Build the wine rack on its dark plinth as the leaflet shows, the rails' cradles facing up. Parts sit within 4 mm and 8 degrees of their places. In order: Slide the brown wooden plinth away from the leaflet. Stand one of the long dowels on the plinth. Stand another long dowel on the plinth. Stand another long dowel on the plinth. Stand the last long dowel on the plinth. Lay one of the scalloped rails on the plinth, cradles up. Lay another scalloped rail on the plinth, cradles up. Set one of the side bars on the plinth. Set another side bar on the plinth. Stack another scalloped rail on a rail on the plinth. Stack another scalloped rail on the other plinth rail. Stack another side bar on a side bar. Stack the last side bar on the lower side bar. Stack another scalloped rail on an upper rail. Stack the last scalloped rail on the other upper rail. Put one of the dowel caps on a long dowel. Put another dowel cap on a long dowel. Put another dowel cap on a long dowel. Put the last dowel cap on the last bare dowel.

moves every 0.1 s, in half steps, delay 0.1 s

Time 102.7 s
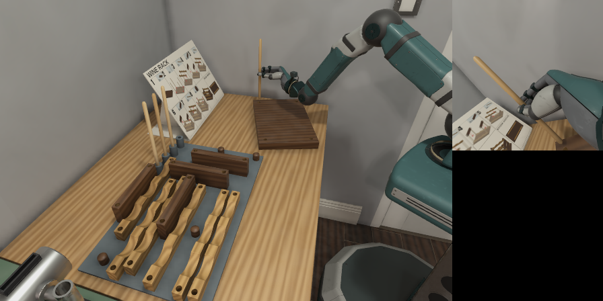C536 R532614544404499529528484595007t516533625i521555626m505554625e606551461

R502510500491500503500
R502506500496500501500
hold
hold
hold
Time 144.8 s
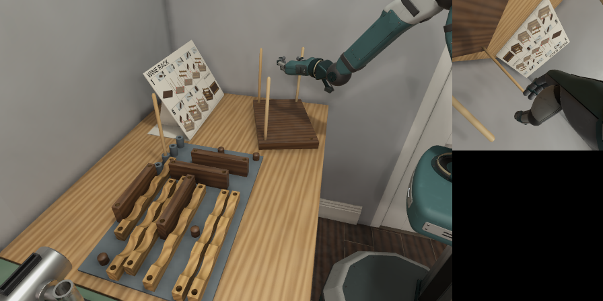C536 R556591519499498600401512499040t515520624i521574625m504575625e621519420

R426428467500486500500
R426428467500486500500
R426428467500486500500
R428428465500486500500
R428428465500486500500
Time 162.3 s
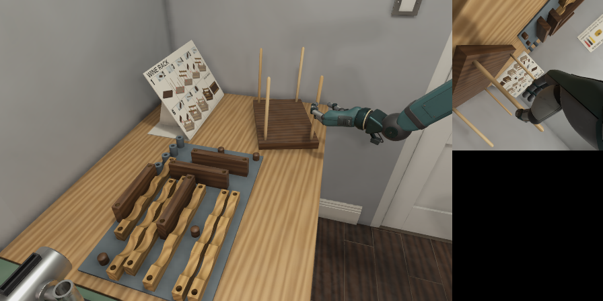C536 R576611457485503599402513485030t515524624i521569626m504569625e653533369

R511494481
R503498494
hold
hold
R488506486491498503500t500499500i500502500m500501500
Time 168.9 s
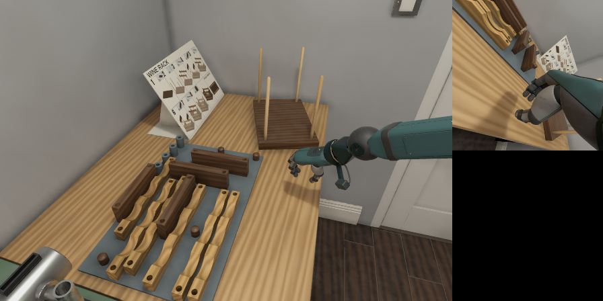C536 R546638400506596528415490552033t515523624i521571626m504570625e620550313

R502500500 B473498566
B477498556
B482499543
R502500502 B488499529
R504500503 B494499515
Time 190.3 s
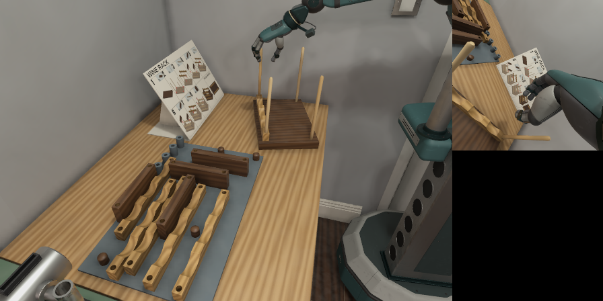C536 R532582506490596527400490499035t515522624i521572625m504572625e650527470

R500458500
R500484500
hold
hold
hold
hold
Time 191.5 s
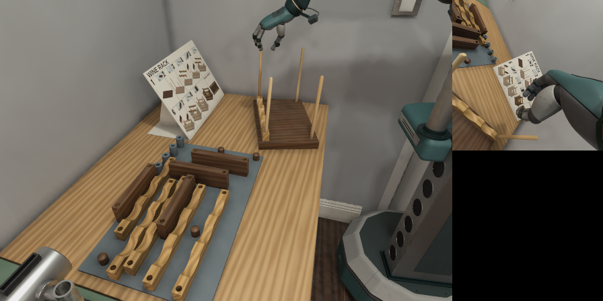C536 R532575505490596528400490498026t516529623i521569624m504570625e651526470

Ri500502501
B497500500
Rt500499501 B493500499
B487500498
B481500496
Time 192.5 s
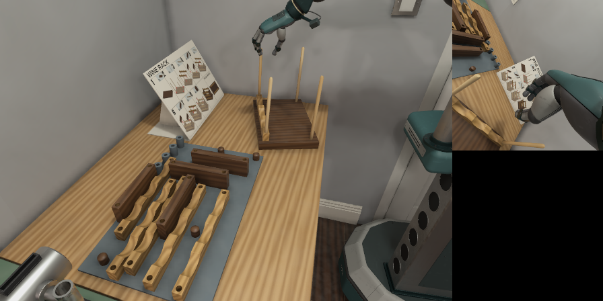C536 R531575492491596528400490500033t515523625i521571625m504571626e649526455

B452500491
B448501489
B445501489
B441501490
B438501490
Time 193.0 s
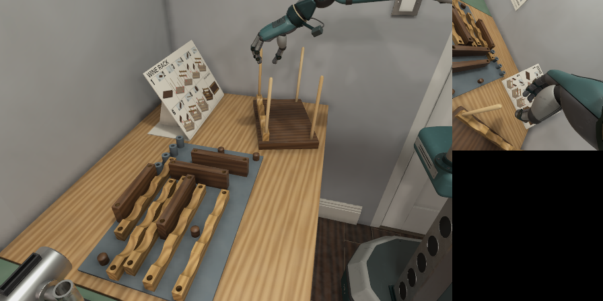C536 R527575468492596528401490504033t515523625i521571625m504571626e644526425

B434501488
B432501488
B431501488
B429501488
B427501487
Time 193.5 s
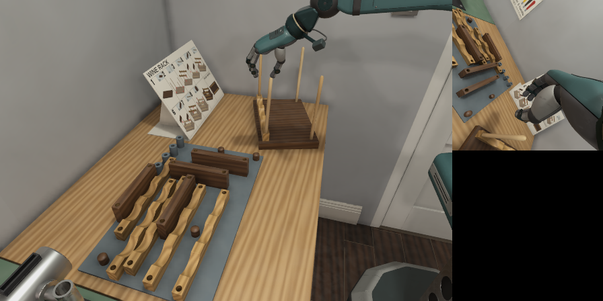C536 R522575440493596528401490509033t515523625i521571625m504571626e636526391

B426501486
B425501486
B426501487
B426501487
B426501486
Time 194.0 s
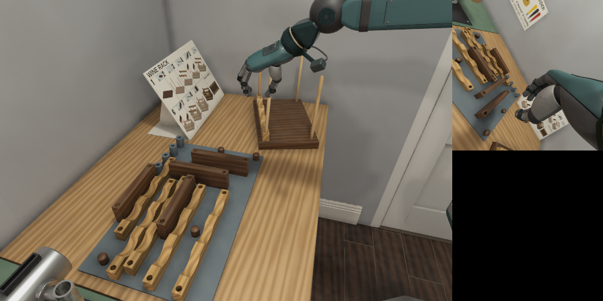C536 R515575412495596529401490513033t515523625i521571625m504571626e628526362

B428501486
B429501487
B432501488
B434501488
B436501489
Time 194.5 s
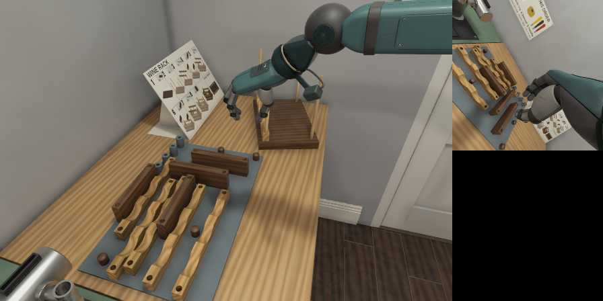C536 R506575381496596529402490519033t515523625i521571625m504571626e615526321

B439501489
B442500490
B446500491
B451500490
B455500490
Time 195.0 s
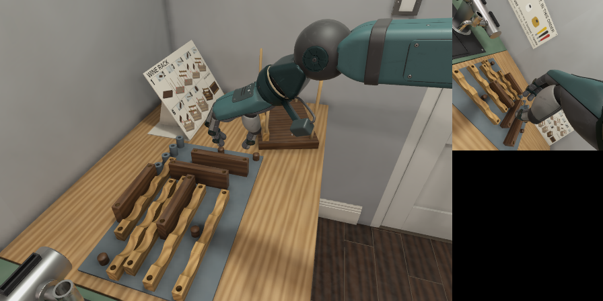C536 R499575360497596529403490522033t515523625i521571625m504571626e606526298

B459500492
B463500493
B468500493
B473500494
B479500496
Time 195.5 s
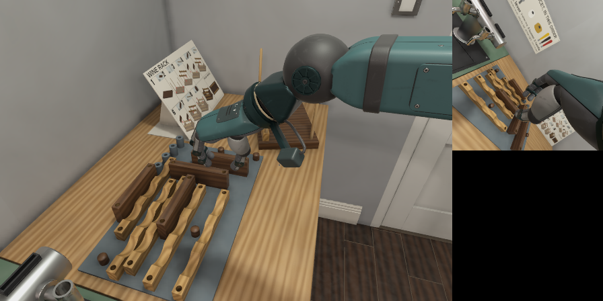C536 R493575344498596529404490525033t515523625i521571625m504571626e598526277

B484500497
B490500498
B495500499
hold
hold
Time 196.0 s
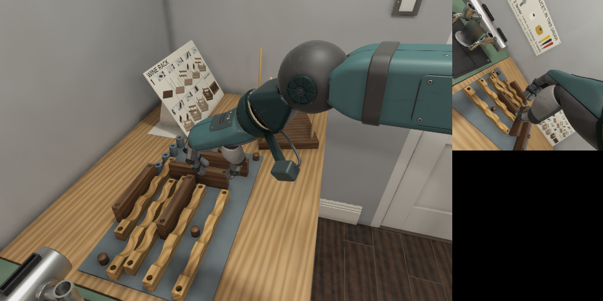C536 R492575341498596529404490526033t515523625i521571625m504571626e596526273

R495526507
R490554515
R485578522
R482588524
R482592524502500500500
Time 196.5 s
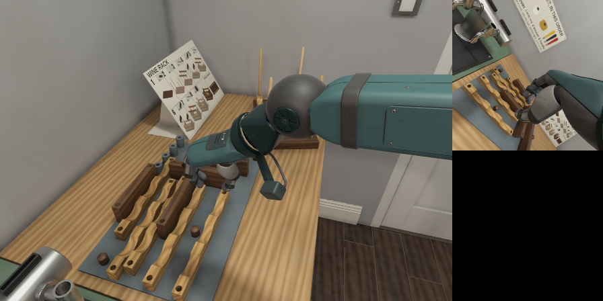C536 R489587344499596529404491526033t515523625i521571625m504571626e593529276

R482594526
R480594525
R480594525
R480594525502502500500
R482592526
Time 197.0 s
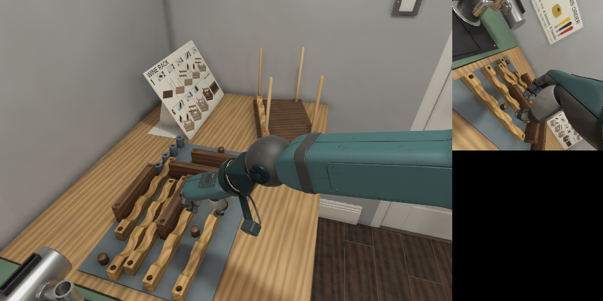C536 R484613351499595530404491526033t515523625i521571625m504571626e584540282

R482592524
R483590522
R485574520
R488554514
R493528507
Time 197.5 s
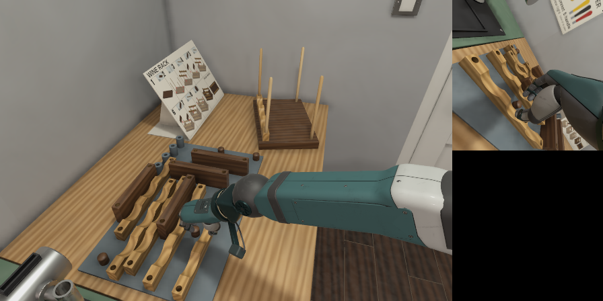C536 R479637358500595531404491527033t515523625i521571625m504571626e575557290

hold
hold
hold
R502518500
R502536500
R500540500
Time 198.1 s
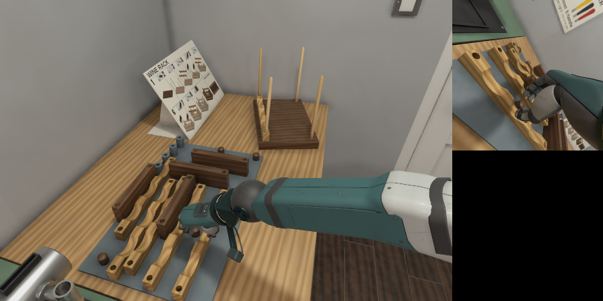C536 R479640358499595531404491527033t515523625i521571625m504571626e575559290

R500538500
R500536500
R500532500
R500520500
hold
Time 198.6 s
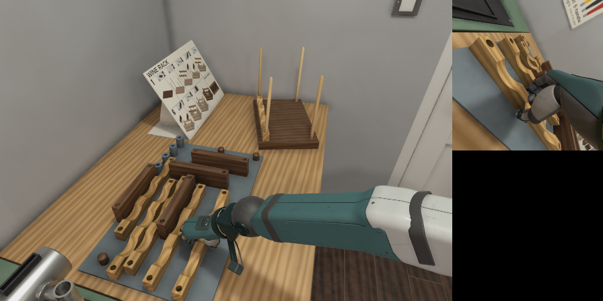C536 R478650358499595531404491527033t515523625i521571625m504571626e573564291

Rt500506500i500495500m500494500
hold
Rt500506500i500494500m500494500
R500504500t500507500i500494500m500494500
Rt500507500i500494500m500494500
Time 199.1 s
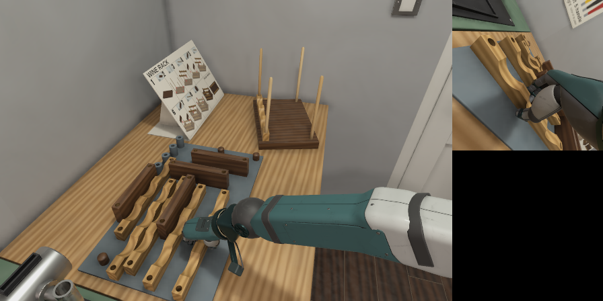C536 R479650358500595531404491527025t515525625i521566626m504565626e573565291

Rt501508499i500499499m500499499
Rt501509497i500496498m500498498
Rt502518495i499490497m500495498
Rt503525491i499485495m500491496
Rt503526491i499484495
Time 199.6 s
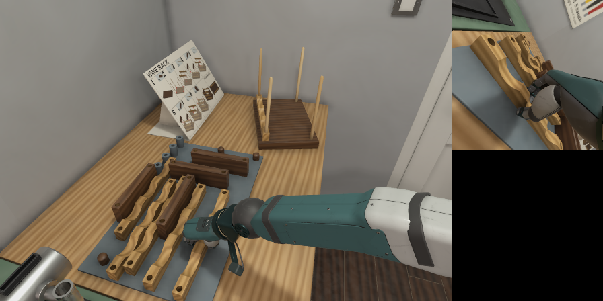C536 R479650358500595531404491527020t514528625i521563625m504563625e573564291

Rm500491496
Rm500491497
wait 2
R500478500
R500452500
R500434498t503523492i500486495m501492496
R505430495t502521494i500487496m501493497
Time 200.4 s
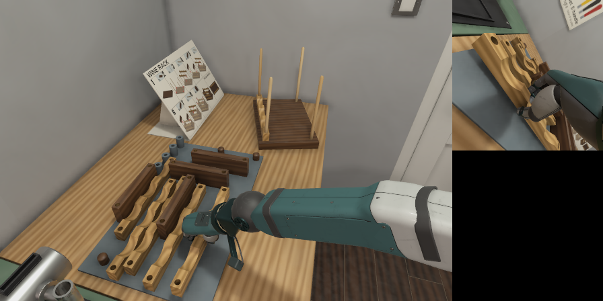C536 R479644358499595531404491527019t514529625i521562625m504562626e574562291

R510426485500498500500t502523492i499486495m500492497
R520422475t503525491i499485494m500491496
R527418466502496498500
R532416460502496498500
R535414459502496498500
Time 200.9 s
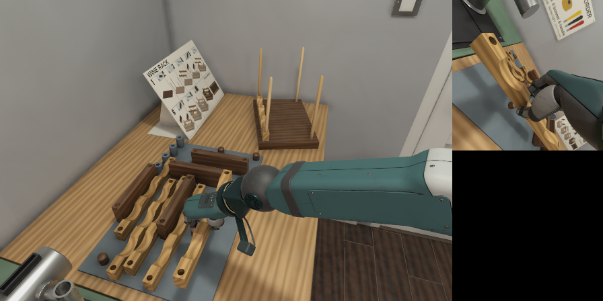C536 R484621351499595532403490524019t515529625i522562625m504562625e582543284

R535412457500496498500
R535414457500496498500
R535414459500496498500
R535412459500494498500
R535412457502494498500
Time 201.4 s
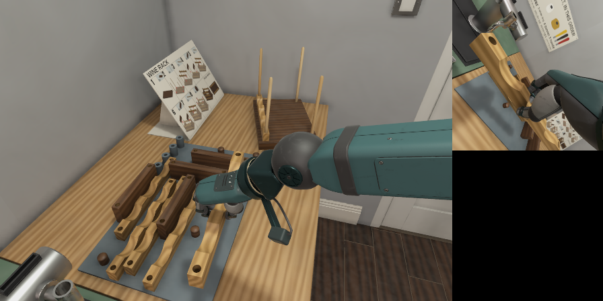C536 R493598339498594534402491520019t515529625i522562625m504562625e595526273

R535414457500494498500
R535414457500496498500
R535414459500494498500
R533416458500494498500
R527430466500496498500
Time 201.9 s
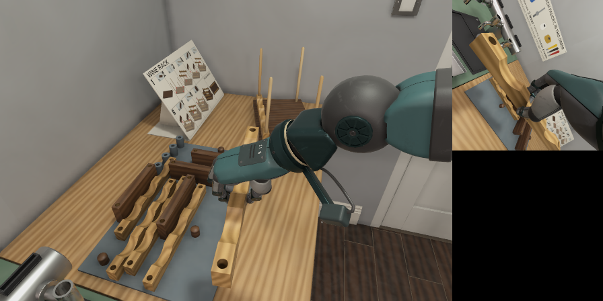C536 R503575328497594535401491515019t515529625i522562625m504562625e608516263

R520448475500496498500
R510472487
R505490497
hold
hold
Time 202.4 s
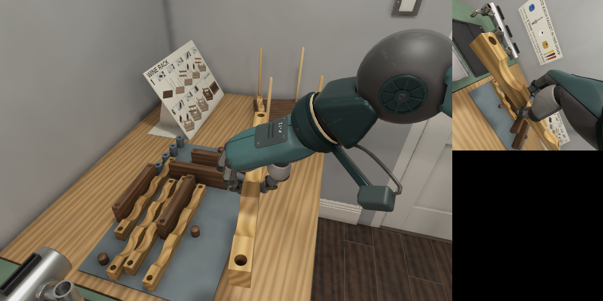C536 R505568324497594535401492513019t515529625i522562625m504562625e612514261

hold
R497500495
R493502493498500500500
R495502493
hold
hold
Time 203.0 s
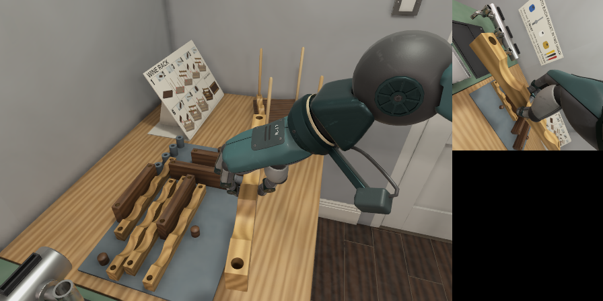C536 R504569323498594534401493513019t515529625i522562625m504562625e611515261

hold
B501500500
B505500500
B510500501
B516500502
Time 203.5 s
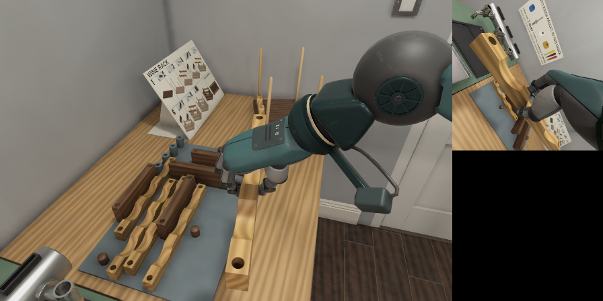C536 R505569324497594534401493513019t515529625i522562625m504562625e612515261

B522500503
B527500503
B532500503
B538500504
B542500505
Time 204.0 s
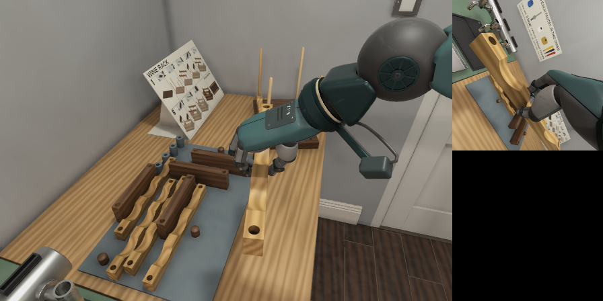C536 R510569336497594534401492512019t515529625i522562625m504562625e617515273

B547500505
B551500506
B555500506
B558501507
B562501507
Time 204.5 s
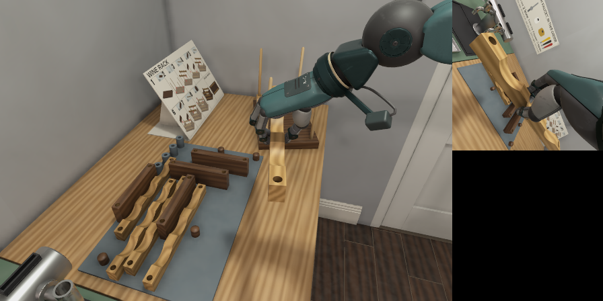C536 R521569360496594534401492510019t515529625i522562625m504562625e630515302

B565500505
B568500505
B570501508
B571501508
B573501506
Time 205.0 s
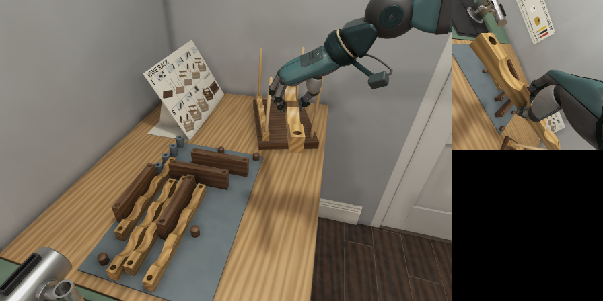C536 R533569391495594534401492507019t515529625i522562625m504562625e644515336

B574500507
B574501507
B574501508
B574501507
B573500506
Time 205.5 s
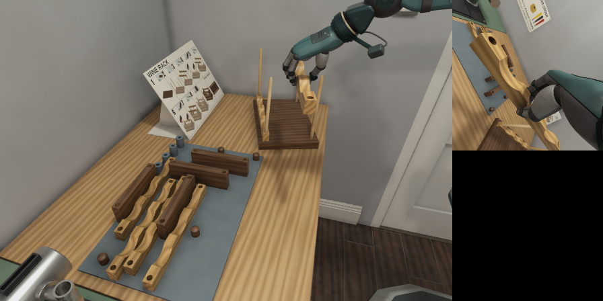C536 R544569421495594534400492505019t515529625i522562625m504562625e655515365

B572500507
B570501508
B568501508
B566500505
B563500505
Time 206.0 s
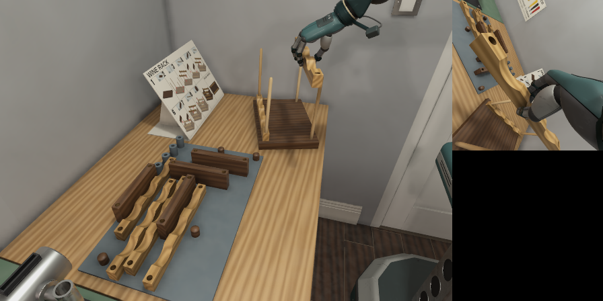C536 R556569457494594534400492502019t515529625i522562625m504562625e670515407

B560500507
B556501507
B552500506
B548500504
B544500504
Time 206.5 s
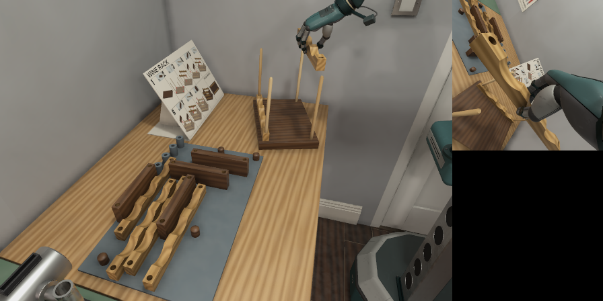C536 R563569480493594534400492500019t515529625i522562625m504562625e677515430

B539500505
B533500504
B528500503
B523500502
B518500502
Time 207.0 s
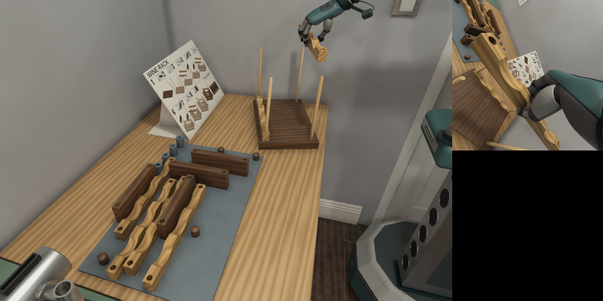C536 R568569498492594533400492498019t515529625i522562625m504562625e683515452

B513500502
B507500501
hold
hold
R508514501
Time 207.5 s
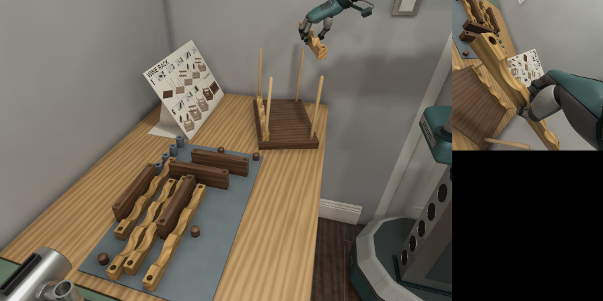C536 R569569500492594533400492498019t515529625i522562625m504562625e684515455

R516530504502500500500
R517534505504498501500
R516530504
R510518503
hold
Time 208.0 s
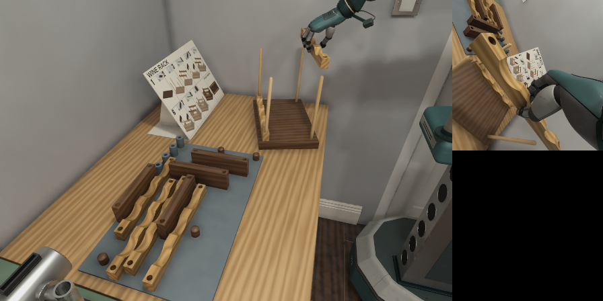C536 R572576501492593535400492497019t515529625i522562625m504562625e686514455

R502500500500500498500
hold
hold
hold
hold
R500508500
